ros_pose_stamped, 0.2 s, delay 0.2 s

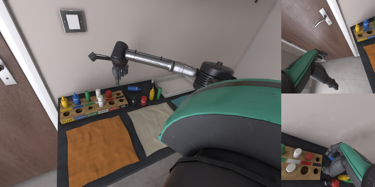R 528 -438 144, 0 -1 -100, 73 -69 0, 41, tips 15 19 125, 24 74 125, 6 75 126, -10 41 66, -21 39 59. L 461 64 192, 0 0 -100, -100 0 0, 96, tips 15 12 123, 21 -106 124, 4 -106 125, -13 -107 122, -28 -104 102. Base. Head -50 35. Camera 103 -68 523, 45 -63 -63, -76 -64 8
right_pose: {position: {x: 0.5282, y: -0.4379, z: 0.1437}, orientation: {x: 0.918, y: 0.396, z: -0.002, w: 0.002}}
right_gripper: {position: 0.0408}
right_thumb: {thumb_x: 0.0150, thumb_y: 0.0188, thumb_z: 0.1248}
right_index: {index_x: 0.0236, index_y: 0.0743, index_z: 0.1254}
right_middle: {middle_x: 0.0061, middle_y: 0.0749, middle_z: 0.1259}
right_ring: {ring_x: -0.0097, ring_y: 0.0405, ring_z: 0.0658}
right_little: {little_x: -0.0212, little_y: 0.0391, little_z: 0.0595}
left_pose: {position: {x: 0.4610, y: 0.0638, z: 0.1921}, orientation: {x: 0.707, y: -0.707, z: 0.000, w: 0.001}}
left_gripper: {position: 0.0960}
left_thumb: {thumb_x: 0.0151, thumb_y: 0.0120, thumb_z: 0.1231}
left_index: {index_x: 0.0211, index_y: -0.1057, index_z: 0.1242}
left_middle: {middle_x: 0.0040, middle_y: -0.1062, middle_z: 0.1253}
left_ring: {ring_x: -0.0125, ring_y: -0.1069, ring_z: 0.1216}
left_little: {little_x: -0.0281, little_y: -0.1044, little_z: 0.1022}
base: {forward: 0.0000, left: 0.0000, turn_left: 0.000}
head: {pan: -0.878, tilt: 0.618}

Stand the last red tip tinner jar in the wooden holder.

right_pose: {position: {x: 0.4761, y: -0.4753, z: 0.1441}, orientation: {x: 0.932, y: 0.362, z: -0.003, w: -0.001}}
right_gripper: {position: 0.0413}
right_thumb: {thumb_x: 0.0151, thumb_y: 0.0179, thumb_z: 0.1248}
right_index: {index_x: 0.0236, index_y: 0.0748, index_z: 0.1254}
right_middle: {middle_x: 0.0061, middle_y: 0.0757, middle_z: 0.1258}
right_little: {little_x: -0.0207, little_y: 0.0393, little_z: 0.0597}
left_pose: {position: {x: 0.4613, y: 0.0638, z: 0.1919}, orientation: {x: 0.707, y: -0.707, z: 0.000, w: 0.000}}
